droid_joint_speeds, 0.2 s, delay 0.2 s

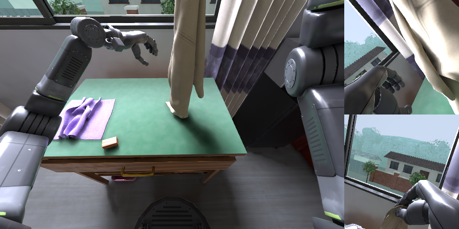R joints 116 12 -29 73 48 -87 42, 603 -48 717, 44 51 -74, 84 5 53, 0, tips 15 41 125, 23 51 126, 8 53 126, -12 47 122, -28 49 109. L joints 87 31 -44 82 75 -59 -5, 677 94 414, 34 -34 -88, -62 62 -48, 41, tips 15 -19 124, 21 -74 125, 4 -75 125, -13 -74 122, -27 -77 109. Torso joints 171. Base. Head 0 39. Camera 171 1 632, 65 0 -76, 0 -100 0

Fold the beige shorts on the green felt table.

[0.00, 0.00, 0.00, 0.00, 0.00, 0.00, 0.00, 1.00, 0.000, 0.000, 0.000, 0.000, 0.000, 0.000, 0.000, 0.000, 0.000, 0.000, 0.000, 0.000, 0.000, 0.000, 0.000, 0.00, 0.00, 0.00, 0.00, 0.00, 0.00, 0.00, 0.58, 0.000, 0.000, 0.000, 0.000, 0.000, 0.000, 0.000, 0.000, 0.000, 0.000, 0.000, 0.000, 0.000, 0.000, 0.000, 0.000, 0.000, 0.000, 0.00, 0.00, 0.00]
